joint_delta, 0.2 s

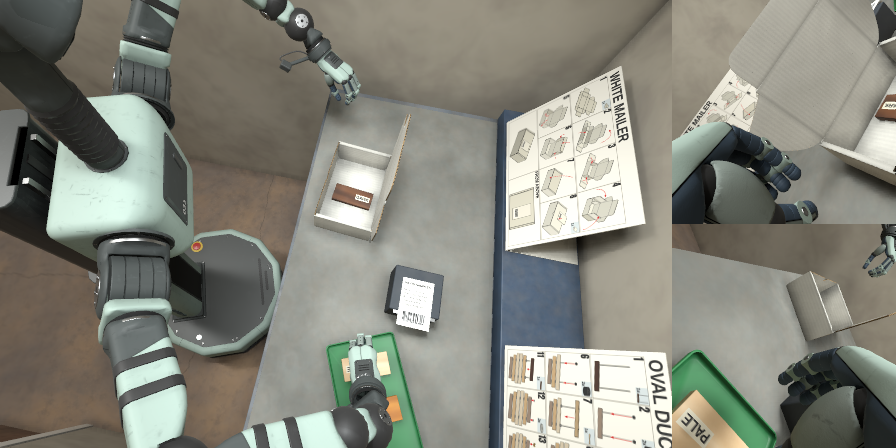R joints 147 64 10 93 31 -50 -142, 444 -382 920, 17 1 -99, 6 100 2, 66, tips 12 -1 105, 18 78 105, 3 79 105, -11 79 102. L joints 152 44 -7 111 -21 -15 -72, 513 262 986, 23 -21 -95, -68 67 -31, 19, tips 13 -24 105, 18 -55 105, 4 -55 105, -10 -56 102. Torso joints 705. Base. Camera 347 -388 1744, 11 37 -92, 99 -16 5

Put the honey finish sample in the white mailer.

R436469475366457395427501t500501500i500500500m500500500r500500500 L500500500500500500500501t500500500i500500500m500500500r500500500 B500500500
